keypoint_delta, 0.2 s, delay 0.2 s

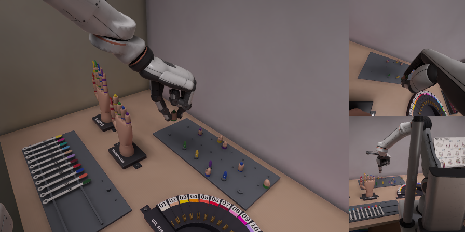R 6 359 574, 6 100 1, 94 -7 33, 3, tips 21 49 176, 22 82 178, 9 63 90, -14 60 80, -31 60 72. Base. Camera 548, 1 54 84, 100 -2 0

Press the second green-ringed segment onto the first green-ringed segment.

R417461514503500500486501510t501515495i502486495m500499500r500500500l501500500 B500500500
